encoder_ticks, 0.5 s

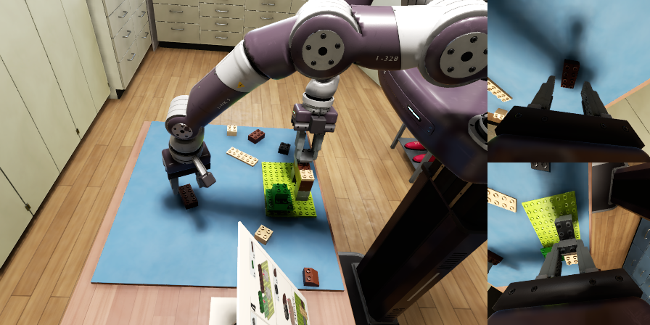R joints -28 4 81 81 47 12 -109, 301 -23 1003, 0 18 -98, -100 -1 -1, 31. L joints -11 82 3 53 13 38 -64, 594 51 949, 6 -15 -99, 91 41 0, 52. Torso joints 919. Base. Camera 495 541 1495, -5 -72 -69, -100 0 7
1731,2098,2971,2971,2586,2186,807,31,1919,2981,2078,2646,2193,2480,1320,52,919,0,0,2048

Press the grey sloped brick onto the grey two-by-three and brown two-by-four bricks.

1730,2103,2968,2968,2586,2186,809,0,1919,2982,2078,2646,2193,2481,1320,52,919,0,0,2048
